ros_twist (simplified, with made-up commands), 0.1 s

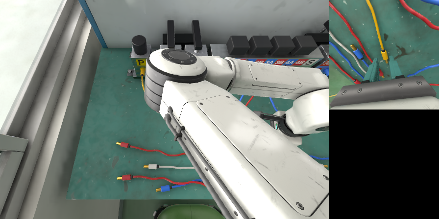R 602 -173 50, -3 -14 -99, 98 -19 0, 30. Base. Head 0 67. Camera 500 195 543, 39 0 -92, 0 -100 0

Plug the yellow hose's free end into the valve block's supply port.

twist: {linear: {x: 0.006, y: 0.005, z: -0.074}, angular: {x: 0.00, y: 0.00, z: 0.18}}
gripper: {position: 0.030}
cmd_vel: {linear: {x: 0.000, y: 0.000}, angular: {z: 0.00}}
head: {pan: 0.00, tilt: 0.00}
